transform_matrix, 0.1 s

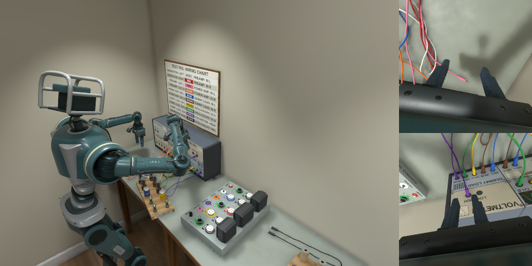R 554 -120 1061, 37 -3 -93, 5 100 -1, 25. L 484 335 936, -5 0 -100, 3 100 0, 62. Base. Camera -243 -1115 1779, 60 66 -44, 73 -68 -2
right matrix: -0.928 0.054 0.369 0.554 0.048 0.999 -0.026 -0.120 -0.370 -0.006 -0.929 1.061; gripper: 0.025
left matrix: -0.999 0.028 -0.047 0.484 0.028 1.000 0.002 0.335 0.047 0.000 -0.999 0.936; gripper: 0.062
base: 0.000 0.000 0.000

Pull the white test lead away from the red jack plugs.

right matrix: -0.928 0.054 0.369 0.554 0.048 0.999 -0.026 -0.121 -0.370 -0.006 -0.929 1.061
left matrix: -0.997 0.056 0.055 0.499 0.056 0.998 -0.004 0.298 -0.056 -0.001 -0.998 0.922; gripper: 0.051
